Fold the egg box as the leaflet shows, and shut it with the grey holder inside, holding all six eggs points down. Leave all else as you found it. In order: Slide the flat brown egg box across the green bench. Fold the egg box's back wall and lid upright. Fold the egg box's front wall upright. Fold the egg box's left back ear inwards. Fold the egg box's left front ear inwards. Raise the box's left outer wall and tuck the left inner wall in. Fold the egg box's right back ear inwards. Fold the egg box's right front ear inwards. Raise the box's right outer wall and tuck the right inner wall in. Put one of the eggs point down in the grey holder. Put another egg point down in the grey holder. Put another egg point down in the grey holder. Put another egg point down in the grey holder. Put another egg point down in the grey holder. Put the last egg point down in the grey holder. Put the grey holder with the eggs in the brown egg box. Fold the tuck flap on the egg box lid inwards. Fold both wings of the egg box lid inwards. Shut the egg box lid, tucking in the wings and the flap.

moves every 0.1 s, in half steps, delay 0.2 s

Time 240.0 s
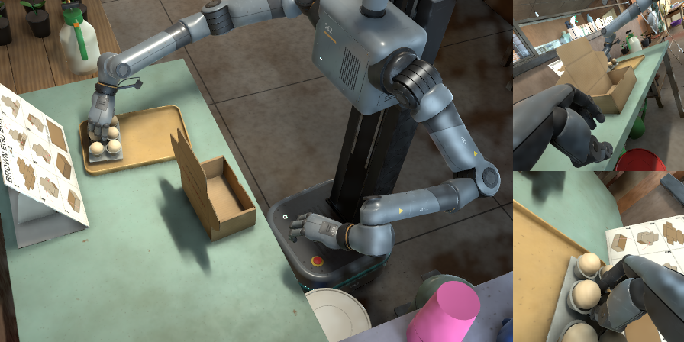C550 R396813547478597498492497400000t516536622i524555624m506545563r486543557e482746612 L546798450477593529590532469031t517477624i526429625m506430624r485429621e653766474

R527434503500494500500
R546438503500490500500t505518494i499483492
R561448503500488500500e511476569
R578466505501488499500e517478571
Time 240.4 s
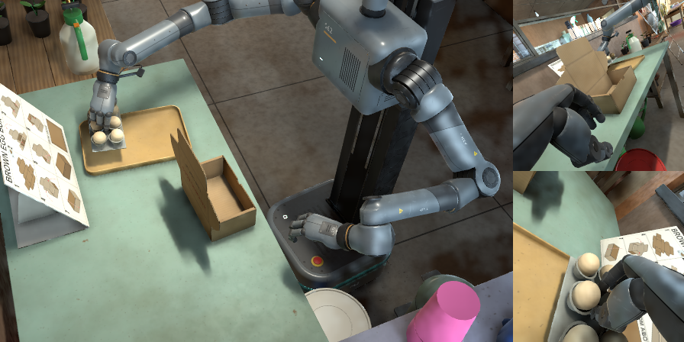C550 R400800547477597498495497400000t515536622i524555624m506545563r486543557e482742620 L546798450477593529590532469031t517477624i526429625m506430624r485429621e653766474

R591480506500486497500e524480572
R595488504499486499500
R597490505499486499500
R598494504500486497500
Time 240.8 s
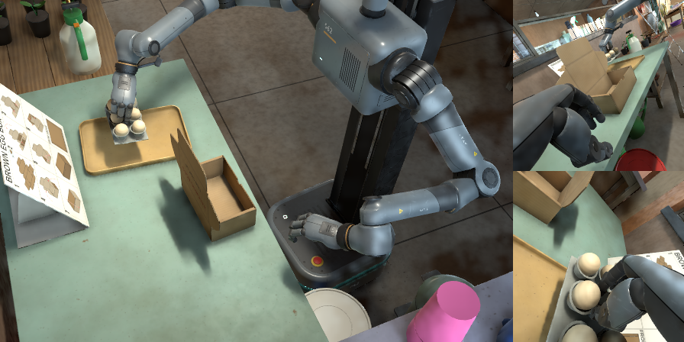C550 R417794548477597496504497400000t516536623i524554624m506545563r486543557e486738636 L546798450477593530590532469031t517477624i526429625m506430624r485429621e653766474

R598494504501488499500
R596494497500488500500
R594494490499490499500
R592498477500494497500
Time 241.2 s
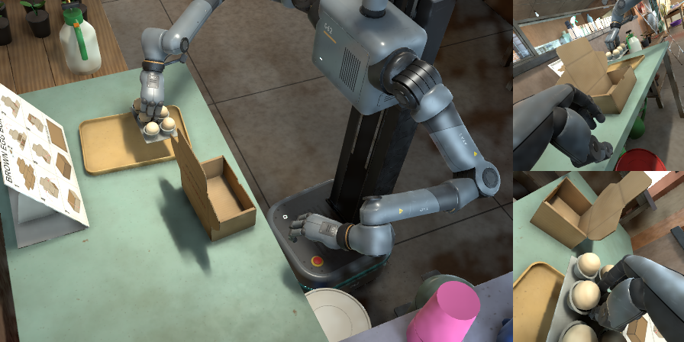C550 R441792549478597494515497401000t516536623i524554624m506545563r486543557e493733650 L546798450477593529590532469031t517477624i526429625m506430624r485429621e653766474

R589500466
R584498454
R577500446
R564500434
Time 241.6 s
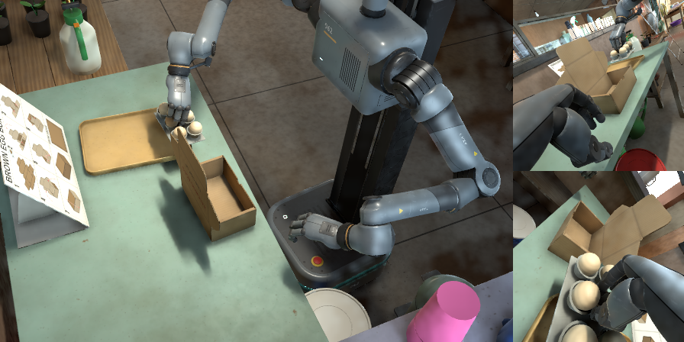C550 R458792544478597493517497401000t516536623i524554624m506545563r486543557e495732653 L546798450477593529590532469031t517477624i526429625m506430624r485429621e653766474

R553500422
R546498415
R543500412
R540500413
